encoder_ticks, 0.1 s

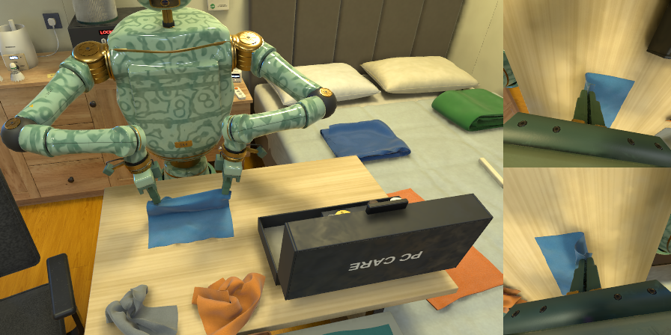R joints 80 39 -82 117 -133 98 -49, 422 -99 81, -1 20 -98, -100 -9 0, 2. L joints 79 39 -82 116 -132 98 -51, 425 103 82, -2 -20 -98, 99 -10 0, 2. Torso joints 272. Base. Camera 1301 -11 811, -79 17 -59, 21 98 0
2954,2488,1111,3375,534,3159,1495,2,2952,2495,1119,3367,545,3158,1470,2,272,0,0,2048

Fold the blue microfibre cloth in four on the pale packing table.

2958,2477,1110,3326,545,3147,1463,2,2956,2478,1117,3314,553,3147,1440,2,272,0,0,2048
